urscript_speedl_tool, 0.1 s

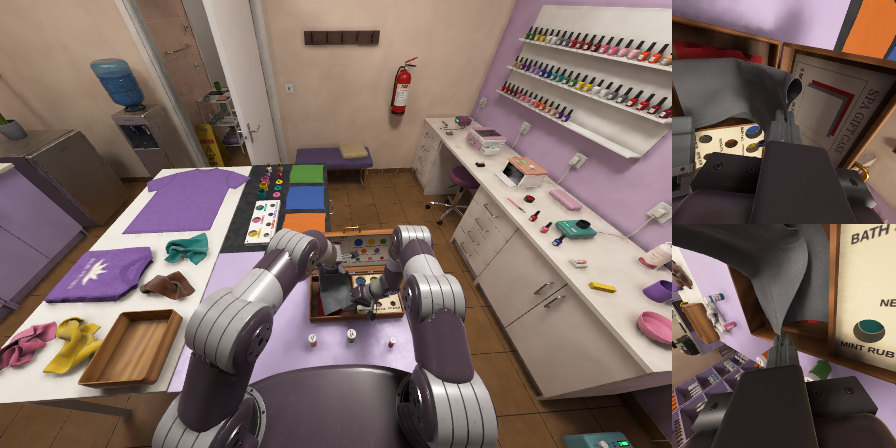R 39 868 402, -66 75 -1, 75 66 6, 2. L -22 772 528, -3 89 45, -6 -45 89, 3. Base. Camera 1756, 0 71 71, 100 0 0

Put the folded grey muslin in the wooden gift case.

speedl(in_tool([-0.015, 0.059, -0.012, -0.19, 0.00, 0.03]), a=5) # right
rq_move(255) # right
speedl(in_tool([0.000, 0.000, 0.000, 0.00, 0.00, 0.00]), a=5) # left
rq_move(241) # left
set_base([0.000, 0.000, 0.00])
